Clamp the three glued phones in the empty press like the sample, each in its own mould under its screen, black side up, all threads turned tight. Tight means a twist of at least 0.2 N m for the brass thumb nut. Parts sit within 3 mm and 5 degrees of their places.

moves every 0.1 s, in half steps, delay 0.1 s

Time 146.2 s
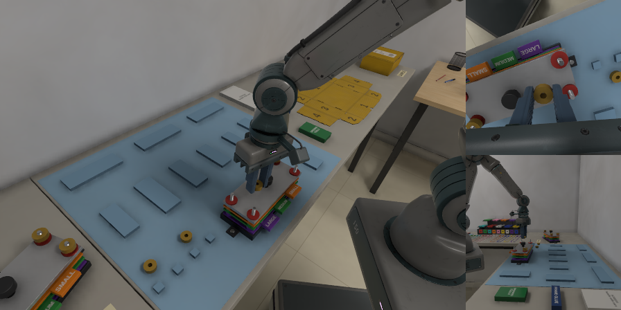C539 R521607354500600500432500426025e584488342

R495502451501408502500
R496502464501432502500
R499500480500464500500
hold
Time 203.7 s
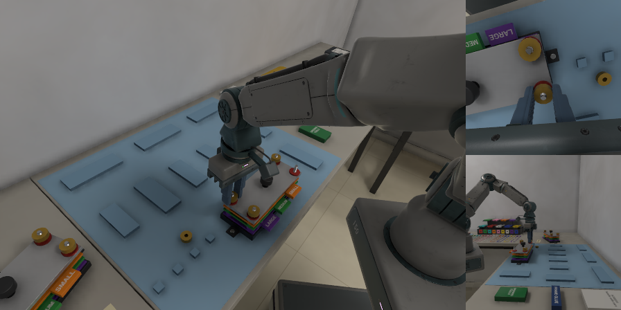C539 R508616355500600500425500434023e554514293

R501500502500452500500
R501500502500416500500e511476528
R501500502502390499500
R501500502502374499500
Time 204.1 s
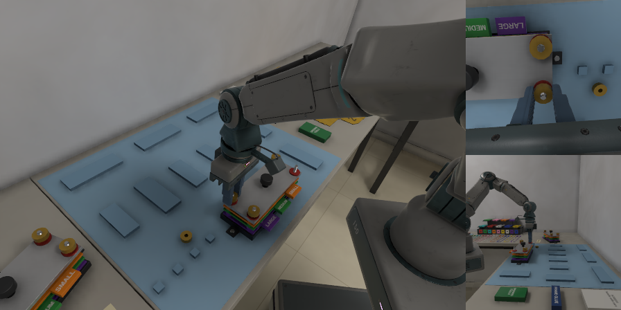C539 R508616355500600500448499414023e555512296

R501500502500370500500
R499500498500370500500
R500500500500372500500
R500500500500374500500
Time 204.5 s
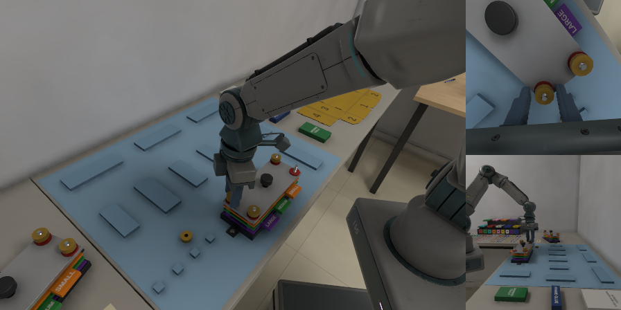C539 R508616356500600500545500411034e560503309

R500498500500374500500
R500498500500372500500
R500500500500380500500
R500500500500424500500
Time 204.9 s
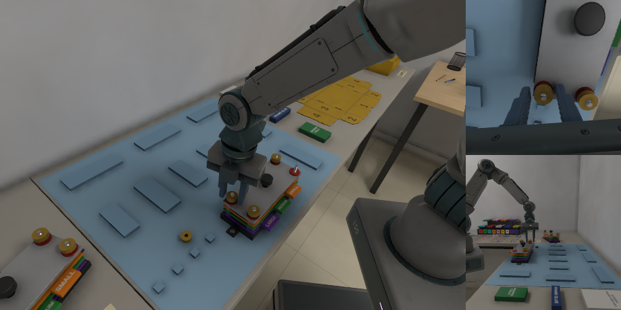C539 R508616356499600500598501479034e563498319

R500500500500470500500
hold
hold
R500500500500504500479
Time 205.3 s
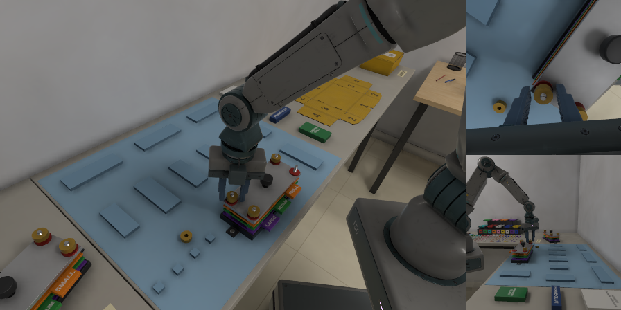C539 R508616356499600500600501503034e563498320

R500500500500508500500
hold
hold
hold
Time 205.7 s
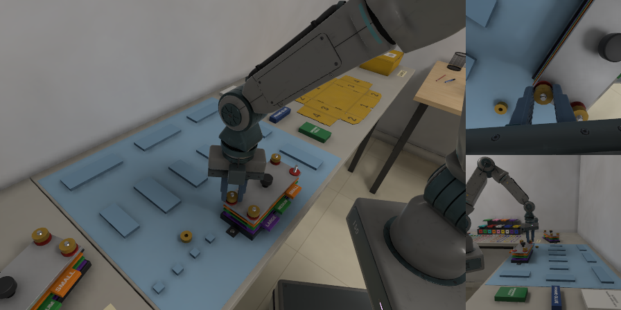C539 R508616356499600500600501500025e563498320

hold
R502500499500526500500
R502500499500548500500
R502500499500540500500e493508480
R500500500
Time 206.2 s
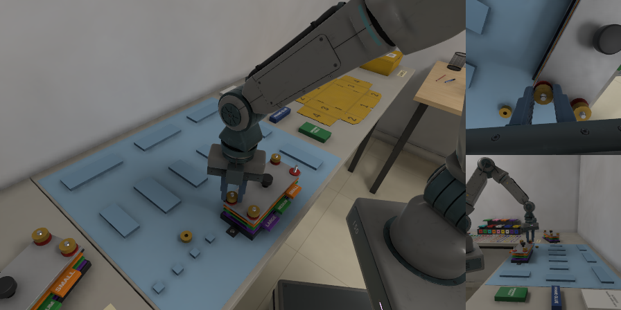C539 R508616356499600500598501480025e563499317

hold
hold
R500500500500526500500
R500500500500548500500
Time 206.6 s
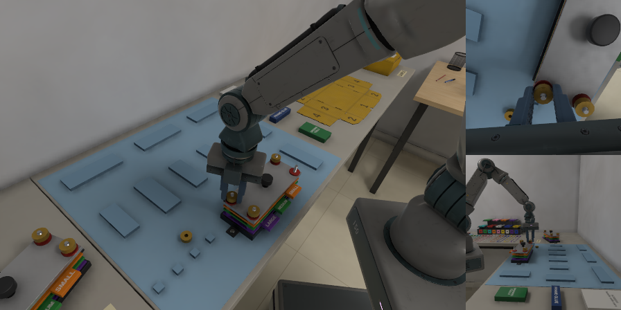C539 R508616356500600500597500476025e562499316

R500500500500540500500
hold
hold
hold
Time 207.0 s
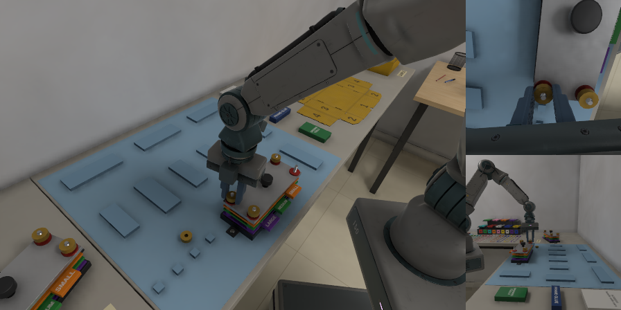C539 R508616356500600500589500455023e562500315

R500500500500548500500
R500500500500590500500
R500500500500576500500
hold
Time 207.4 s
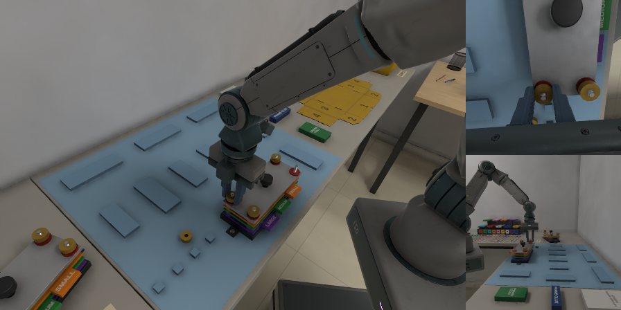C539 R508616356500600500567500426023e560502310

hold
hold
R501500502500530500500
R501500502500550500500
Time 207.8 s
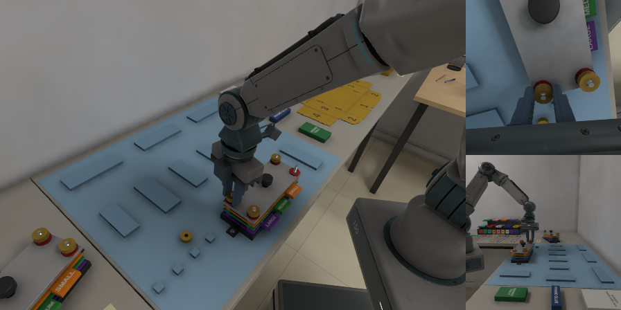C539 R508616356500600500563500422024e560502310

R500500500500542500500
hold
R500500500500506500500
hold
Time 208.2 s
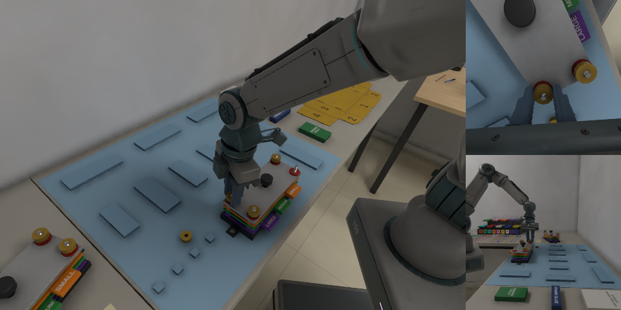C539 R508616356500600500543500410025e559503308

hold
R500500500500502500512
hold
R498496501
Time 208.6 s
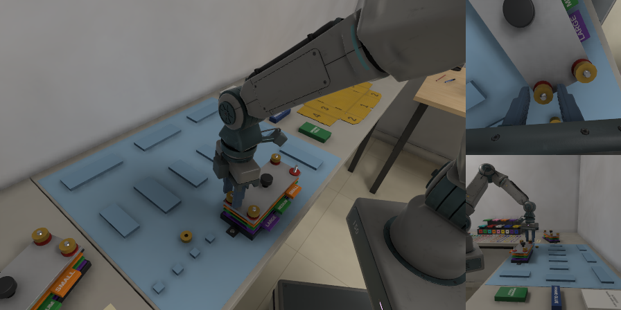C539 R508616356500600500543500409037e559503308

R496476498500494500500
R489460493500480500500
R474470482500450500500
R456498470500418500500
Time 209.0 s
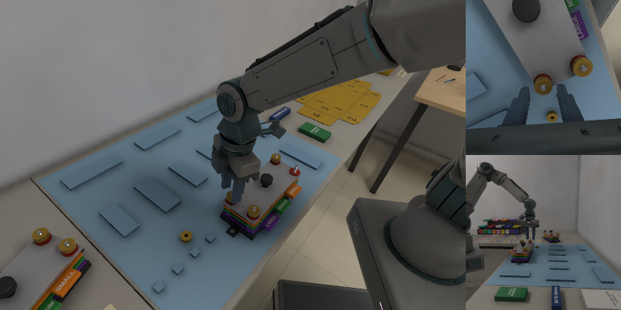C539 R507610355500600500551500414037e562502308

R443518462500396500500
R439524460500386500500
R439526460500384500500e465520512
R439528460500384500500
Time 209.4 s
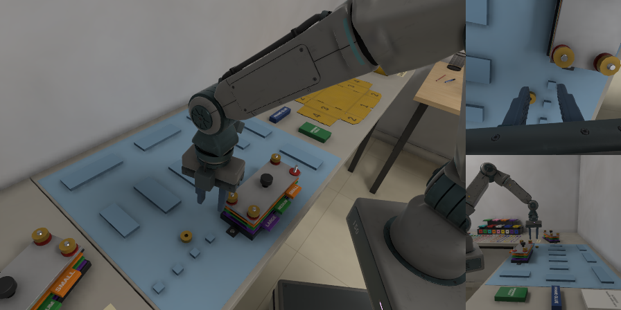C539 R495614347500600500596500471037e558503311

R445534463500386500500
R456540470498394501500
R474546482498416501500
R489542493498442501500
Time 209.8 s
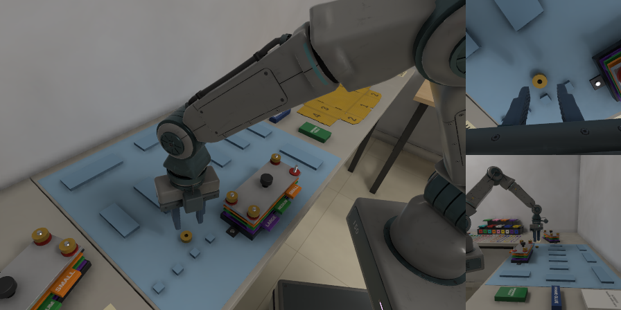C539 R485621340500600500589500546037e551508315

R500526500500470500500
R501510502
hold
hold
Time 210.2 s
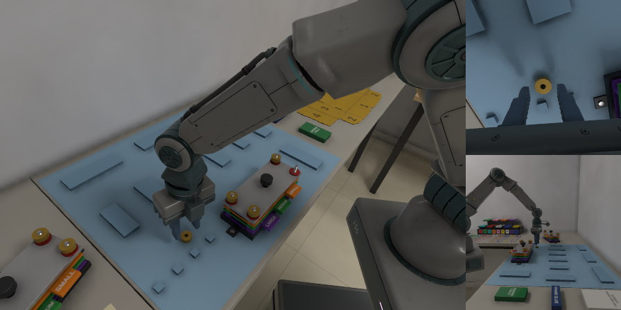C539 R485626340500600500579500562037e547510317

R500518500500500500500
R499534498500498500500
R500538500
R500526500
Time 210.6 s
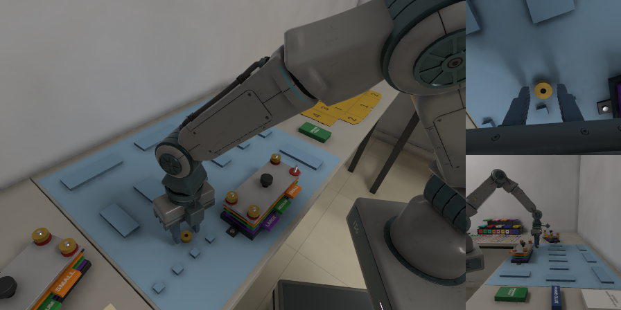C539 R484630340500600500578500562037e546512317

hold
R500504500
hold
hold
R500500500500500500476
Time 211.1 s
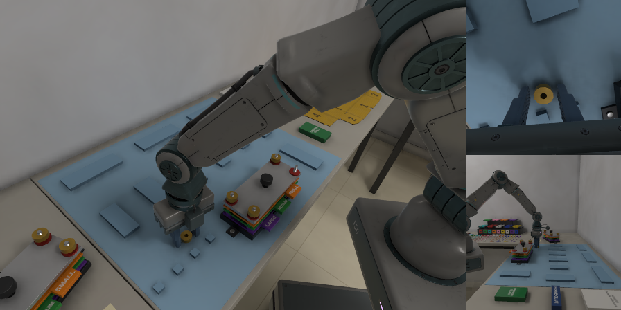C539 R484633340500600500578500562037e544513317

hold
hold
hold
R500482500
R500450500
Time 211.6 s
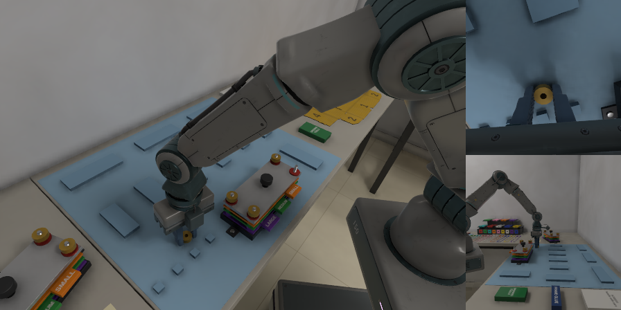C539 R484633340500600500578500562024e544513317

R501412502501498502500
R504386502500494500500
R522390513500472500500
R549416532500432500500
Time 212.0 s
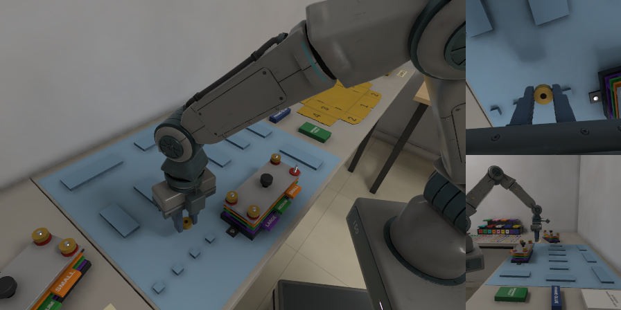C539 R485617340500600500577500564023e552506318

R573452548500400500500e570450548
R582482556500386500500e561460550
R585500556502382499500
R584504557502382499500
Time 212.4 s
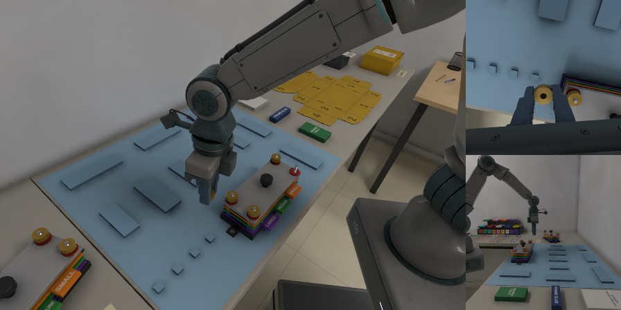C539 R500606350499600500517500599023e569494329

R584502557502380499500
R585502556500380500500
R585502556500380500500
R585502556500382500500
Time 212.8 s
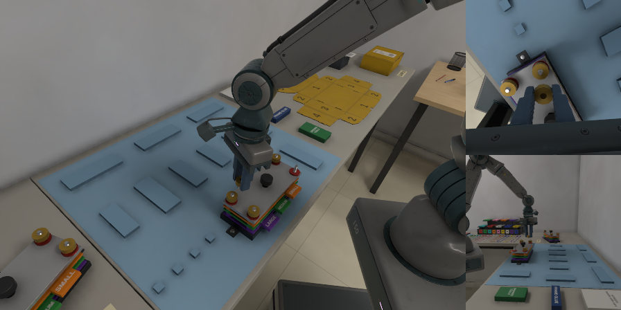C539 R515606360499600500446500584023e577490336

R584502557502380499500
R585502556502380499500
R584502557503380500500
R584504555501382502500
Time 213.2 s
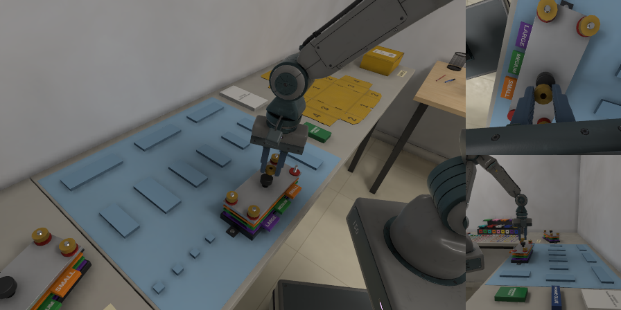C539 R532607372500600500401500516023e588487341

R574502550500394500500
R558502540502416499500
R536502524502446499500
R516500510502474499500
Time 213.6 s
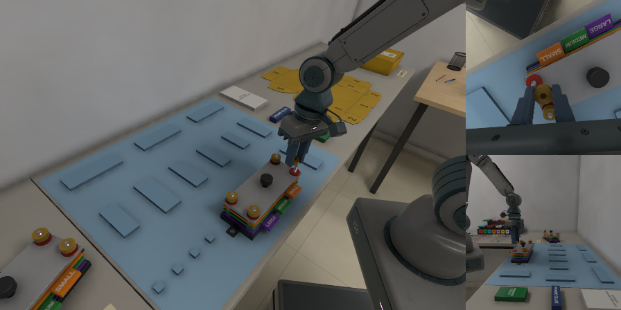C539 R548608382499600500419499442023e596486343

hold
R498500501500500500500
R498500501
hold
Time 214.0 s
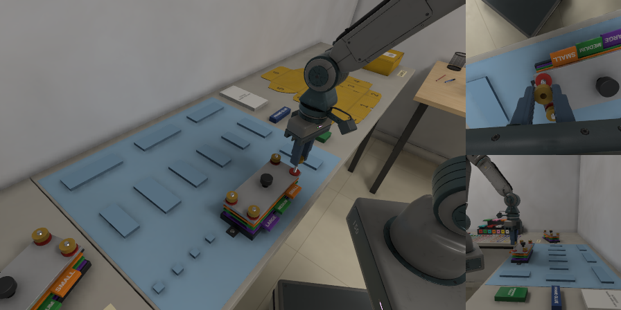C539 R549608383500600500422500437023e596486343

R500504500
R502514499
R502522499
R500524500
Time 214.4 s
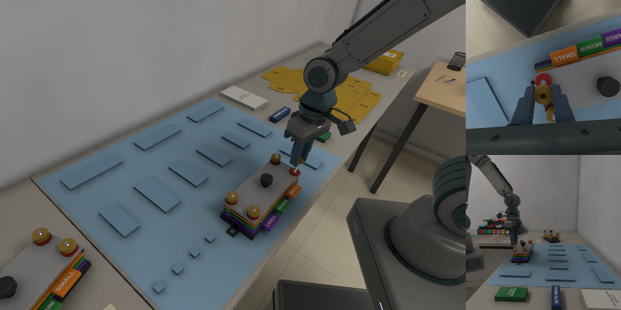C539 R550609383500600500422500437023e595486343

R500522500
R498522501
R500518500
hold
